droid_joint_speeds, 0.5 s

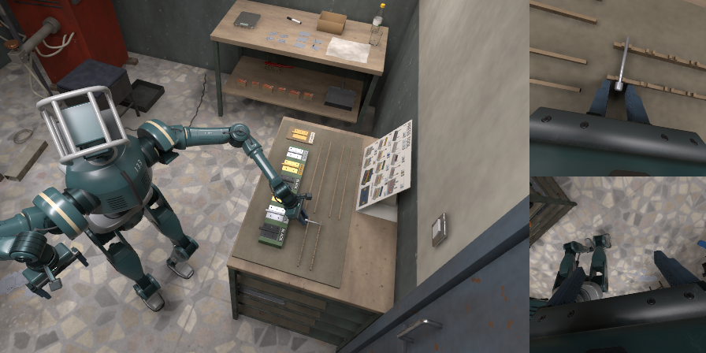R joints 19 118 15 126 -47 100 -141, 257 -328 350, 0 0 -100, 0 -100 0, 110. L joints 78 55 -98 69 -119 45 51, 629 460 29, 53 20 -82, 35 -94 0, 26. Torso joints 419. Base. Camera 888 -287 1317, -33 51 -79, 80 60 5

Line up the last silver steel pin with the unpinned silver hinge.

[0.00, 0.00, 0.00, 0.00, 0.00, 0.00, 0.00, 0.00, 0.00, 0.00, 0.00, 0.01, -0.03, -0.01, 0.03, 1.00, 0.000, 0.000, 0.000, 0.000]
